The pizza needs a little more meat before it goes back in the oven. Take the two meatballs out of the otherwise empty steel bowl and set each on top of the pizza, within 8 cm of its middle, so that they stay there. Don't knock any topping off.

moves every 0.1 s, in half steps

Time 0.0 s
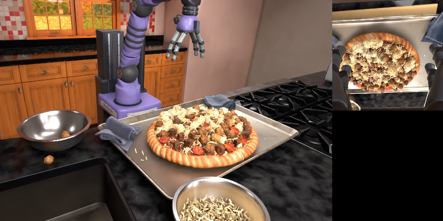C525 R525551491500600500581500559126t518426647i518574647m482574647r482426647e475512554

hold
R491500495t500506500i500494500m500494500r500506500
R478504490500504500500t500512500i500489500m500489500r500511500
R457508478498508499500i500489500m500489500r500511500
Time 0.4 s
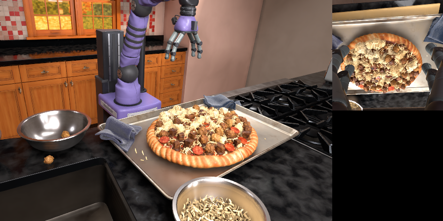C525 R522552490500600500582500557115t518435647i518566647m482566647r482435647e474511554

R435510469498512499500t500509499i500489499m500489499r500511499
R419512460497516501500t500506500i500489500m500489500r500511500
R412516456496518500500t500505500i500489500m500489500r500511500
R411518455496520500500t500506500i500488500m500488500r500512500
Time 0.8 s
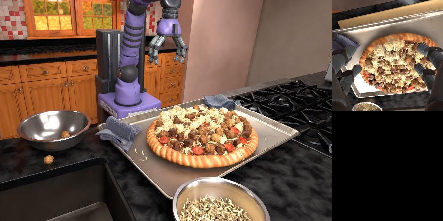C525 R504556481500600497588501547094t518443647i518553647m482553647r482447647e469510555

R408518456496522500500t500507500i500489500m500489500r500511500
R408518456496524500500t500508500i500489500m500489500r500511500
R408518456496524500500t500508500i500488500m500488500r500512500
R409520454496526500500t500508500i500488500m500488500r500512500
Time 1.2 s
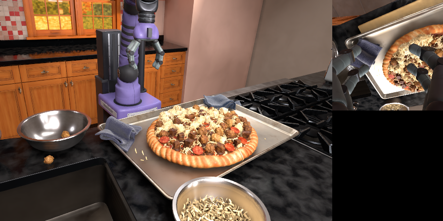C525 R483560470500600494595501530071t518452647i518539647m482539647r482461647e465510554

R411520455496526500500t500509500i500488500m500488500r500512500
R410520457496526500500t500509500i500495500m500495500r500505500
R410522457496526500500t500510500i500495500m500495500r500505500
R411524455495528502500t500512500
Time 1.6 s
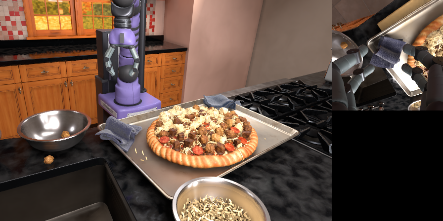C525 R464565461499600491599501510051t518464647i518531647m482531647r482469647e462511549

R411524455495528502500t500504499i500490498m500490498r500510498
R411526455496526500500t500515496i500475492m500475492r500525492
R410528457496524500500t500503500i500501500m500501500r500499500
R411530458496524500500t500501501i500507502m500507502r500493502
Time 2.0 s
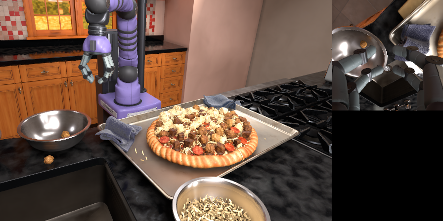C525 R446570452498599489600502492024t518475645i518515643m482515643r482485643e459514541

R414534457496524500500
R414540457496524500500
R419544457496522500500r500498500
R427546462496518500500
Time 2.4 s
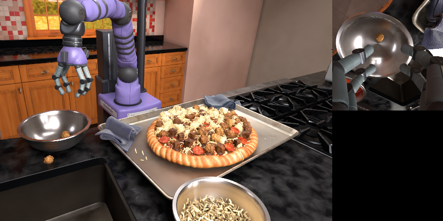C525 R425580441496599487596500473041t518471647i518529647m482529647r482471647e454520530

R442550468496514500500
R460546478497510501500
R480536487497508501500
R492522493
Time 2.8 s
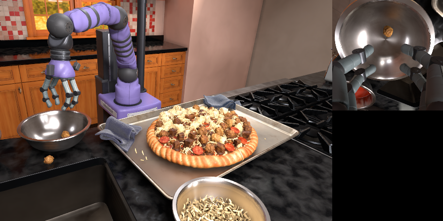C525 R418589437495599485594500466042t518471647i518529647m482529647r482471647e451524524

R498508499
hold
hold
hold
hold
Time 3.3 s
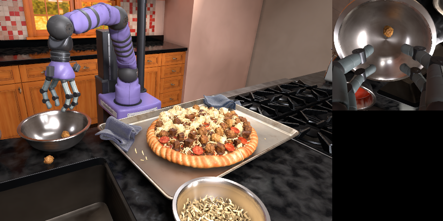C525 R418589437495599485594500466042t518471647i518529647m482529647r482471647e451524524

R500514500
R499530497
R500552496
R496568495
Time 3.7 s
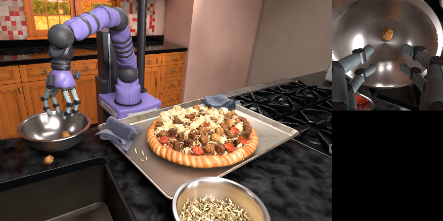C525 R417598436495599485594500466042t518471647i518529647m482529647r482471647e451525522

R495572497500500500500e506516481
R504568493500498500500
R507558492
R504546493
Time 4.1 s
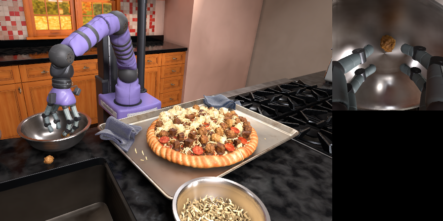C525 R418612434495599485594500466042t518471647i518529647m482529647r482471647e451529518

R501532498
R500522500
R496512500500500500500
R495504502
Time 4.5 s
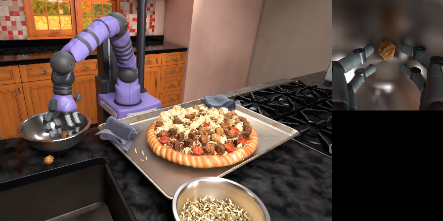C525 R418617434495599485594500467042t518471647i518529647m482529647r482471647e451530517

R497498501
hold
Rt500503500i500497500m500497500r500503500
Rt500508500i500491500m500491500r500508500
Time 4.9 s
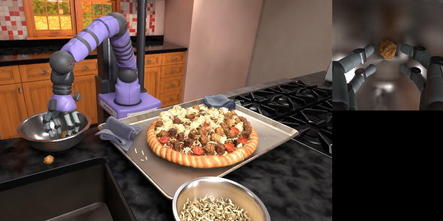C525 R417616434495599485594500467039t518472647i518528647m482528647r482472647e451530517

R500500500t500512500i500487500m500487500r500512500
Rt500512500i500488500m500488500r500512500
R499500502t500503499i500495499m500495499r500505499
Rt500505498i500491496m500493497r500507497
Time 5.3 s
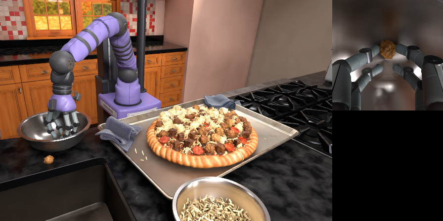C525 R417616434495599485594500467023t518481647i518520648m482516647r482483647e451530517

R500498500
R500488500t500508498i500490497m500493498r500506498
R501472503
R502452505
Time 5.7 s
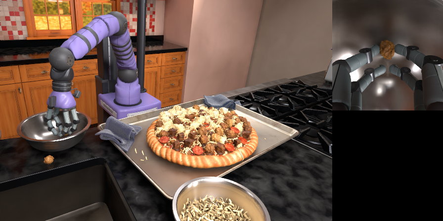C525 R417612434495599485594500467021t518482647i518518647m482509644r482489644e451529518

R506434506m500499500
R515418506
R527406508500498500500
R546408512500492500500
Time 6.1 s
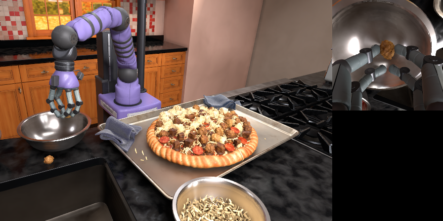C525 R422594436495599485595500468020t518482647i518518647m482509644r482490644e452525523

R559416512497490501500
R573428513497488501500
R584438514498486499500
R591448514498486499500
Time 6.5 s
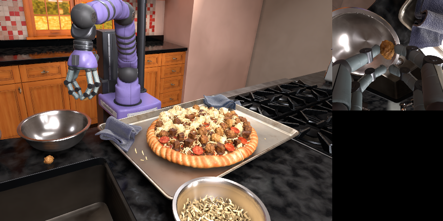C525 R439579439496598482597499477019t518482647i518518647m482509644r482490644e457520530

R596456512497486501500
R598462513497484501500
R599466511497484498500
R601472512497484498500
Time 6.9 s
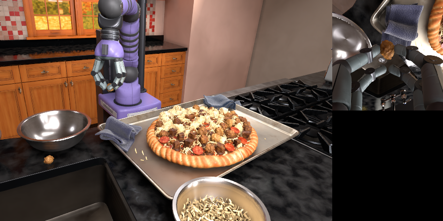C525 R458571441498598480599499488019t518482647i518518647m482509644r482490644e463517536

R602476513497484501500
R604480514497484501500
R602482513496482500500
R602484513497482498500
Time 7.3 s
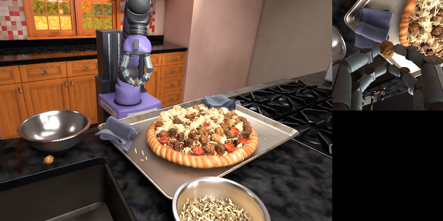C525 R484566444501597477600499502019t518482647i518518647m482509644r482490644e468516540

R602486513497484498500
R605490513497484501500
R604490514497484501500e540508497
R604492514497486498500
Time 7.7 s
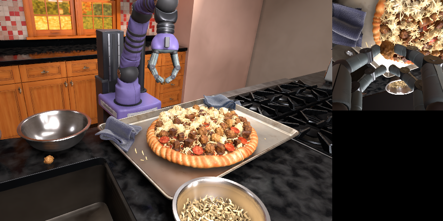C525 R507564447504597475599500514019t518482647i518518647m482509644r482490644e475517540

R604492514497486498500
R604494514497488501500
R602496513497490501500
R595498514498492499500
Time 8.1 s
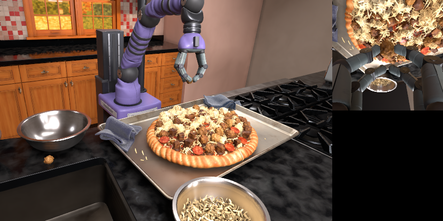C525 R530563450506596473597500523019t518482647i518518647m482509644r482490644e485521538

R580498512498494499500
R560498508
R540500506
R519500503
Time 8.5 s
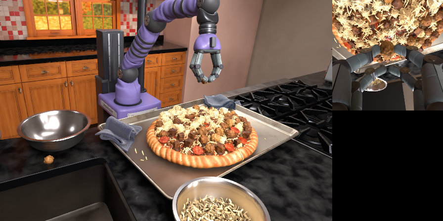C525 R541563452506596473597500524019t518482647i518518647m482509644r482490644e492526535

hold
hold
hold
hold
hold
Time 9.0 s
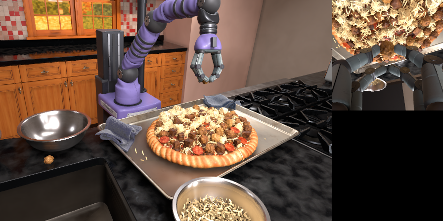C525 R542563452507596473597500524019t518482647i518518647m482509644r482490644e492526535

R494512494501496498500
R489526487502490497500
R483542481501482494500
R478554478500474491500
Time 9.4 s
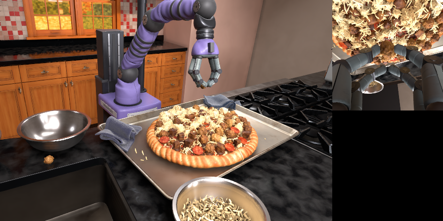C525 R540568450511596474595498532019t518482647i518518647m482509644r482490644e489525534

R479560479501468489500
R481560480500468491500
R485564485500470491500
R488564489500474491500
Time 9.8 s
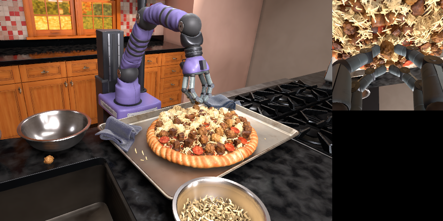C525 R536582446524595479584491553019t518482647i518518647m482509644r482490644e482523532

R490558492501484494500
R495548497
R500534500
R500520500
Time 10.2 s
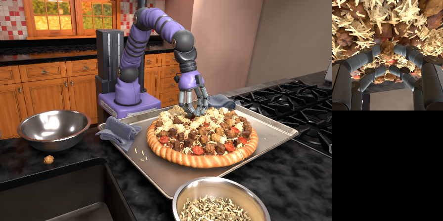C525 R535593445528594481580488559019t518482647i518518647m482509644r482490644e480524530

R498510499
hold
hold
hold
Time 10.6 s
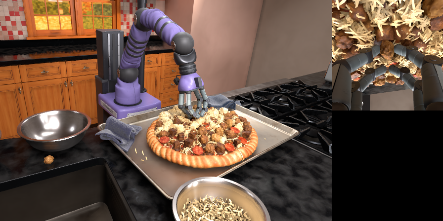C525 R535594444527594481580488559019t518482647i518517647m482509644r482490644e480524530

R501500503t500503499i500496499
R502502501t500501500i500500501
R500500500t500499500i500501500m500501500r500499500
R500496500t500498500i500502500m500502500r500498500
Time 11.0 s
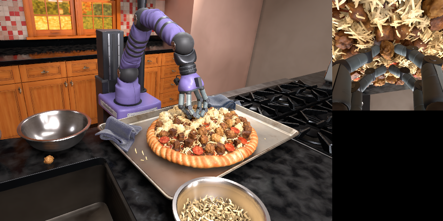C525 R535594444527594481580488559021t518481647i518518647m482509644r482490644e481524530

R496484500i500502499m500503500r500497500
R489468496t500497499i500503499m500504500r500496500
R466456488499502502500t500492500i500508500m500513502r500488502
R442452481499504502500t500492500i500509500m500516502r500486502
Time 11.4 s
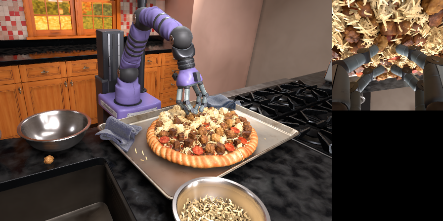C525 R532588443527594481581489558028t518477646i518522646m482514644r482485644e479523530

R421456474497506501500m500514502r500487502
R409464470497508501500m500509501
R404474467497510501500t500499500r500495501
R403482469496510503500
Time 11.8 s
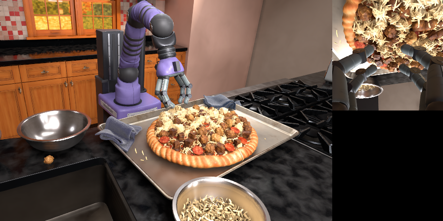C525 R513580437525594478584490554041t518471647i518529646m482528646r482473646e472521530

R401488468496510503500
R401492468496512503500
R400494465495512502500e479502493
R402496466495512502500
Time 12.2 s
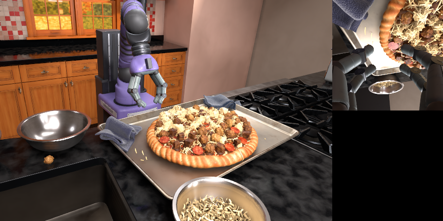C525 R491578429522594473588493547042t518471647i518529646m482528646r482471646e466521529

R402498466496512503500
R403502465496514503500
R403506465496514503500
R402504466495512502500
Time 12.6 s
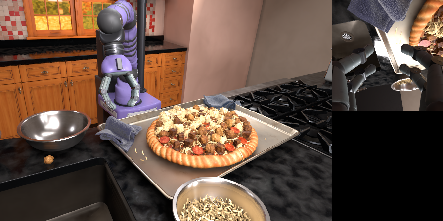C525 R472578423518593469592495539042t518471647i518529646m482528646r482471646e460524525

R400508465495512502500
R403510465495512502500
R406514464496512503500
R404516463496510503500
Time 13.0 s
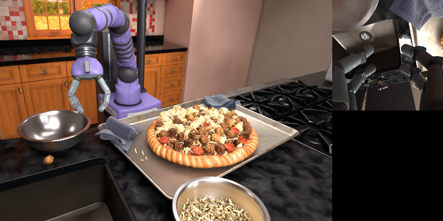C525 R447581414513592464596498529042t518471647i518529646m482528646r482471646e452528518

R405520461496510503500
R407522462496510503500
R420526463497506501500
R434530466497504501500
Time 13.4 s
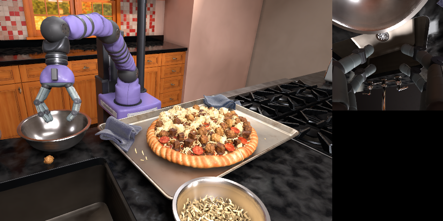C525 R428586405510592461597500524042t518471647i518529646m482528646r482471646e443538509

R457532474
R480524482
R494512490
hold
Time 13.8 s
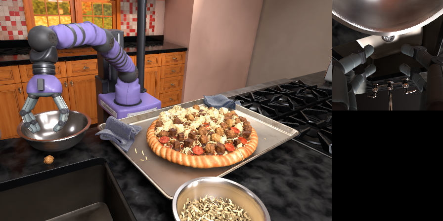C525 R421591401509591461597500523042t518471647i518529646m482528646r482471646e439545505

hold
hold
R501516494
R503532486
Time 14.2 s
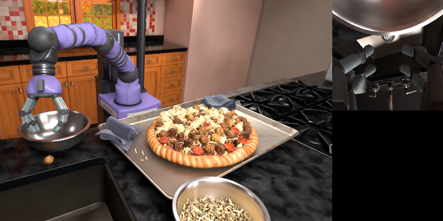C525 R421591401509591460597500522042t518471647i518529646m482528646r482471646e439546504

R504546480
R505552478
R503546490
R499534506
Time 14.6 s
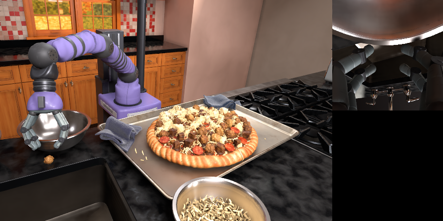C525 R422603396509591461597500523042t518471647i518529646m482528646r482471646e439550501

R496514520
R494506527
R493504528
R494504524
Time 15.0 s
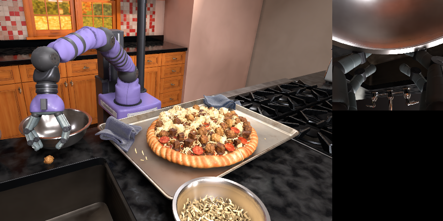C525 R422605401509591460597500523042t518471647i518529646m482528646r482471646e439543506

R498502508
R502502492
R505504482
R504502484
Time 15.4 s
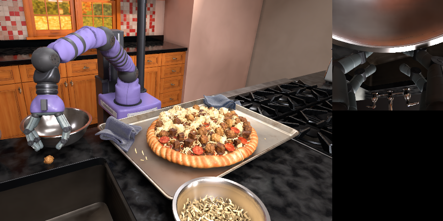C525 R421606401509591460597500523042t518471647i518529646m482528646r482471646e439544505

R501500489
hold
hold
hold
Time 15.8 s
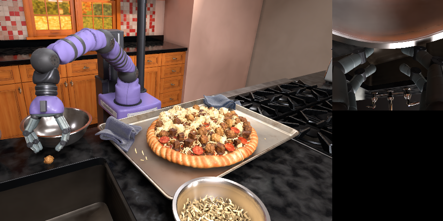C525 R422606399509591460597500523042t518471647i518529646m482528646r482471646e439546504

R496512500507504504500
R490526497512510507500
R491536491517512510500
R490538492519514511500
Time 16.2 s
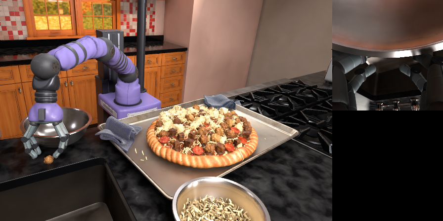C525 R420611399503595468599503517042t518471647i518529646m482528646r482471646e440553499

R496534495512510507500
R499524497505504503500
R500510500
hold
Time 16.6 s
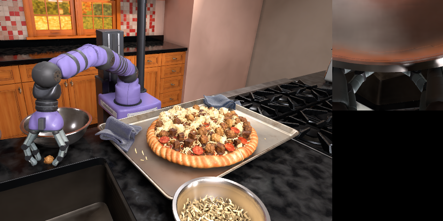C525 R419617398498596474599505513042t518471647i518529646m482528646r482471646e441561495

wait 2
Rt500503500i500498500m500498500r500502500
Rt500509500i500492500m500492500r500508500
Rt500512500i500488500m500488500r500512500
Rt500512500i500488500m500488500r500512500
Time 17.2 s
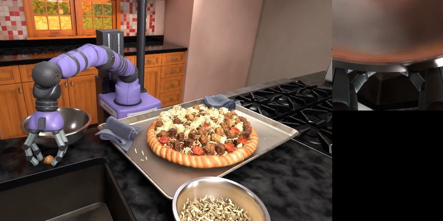C525 R419617398498596474599505513028t518479647i518523646m482522646r482477647e441561495

Rt500506500i500495500m500495500r500505500
Rt500500499i500501500m500495500r500505500
Rt500504498i500494498m500497499r500503499
Rt500507497i500489496m500493497r500507497
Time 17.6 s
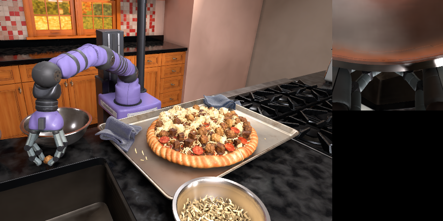C525 R419617398498596474599505513022t518482647i518521647m482515646r482485646e441561495

R500498500
R503486499i500490497
R506472501498500499500
R510452506496500500500
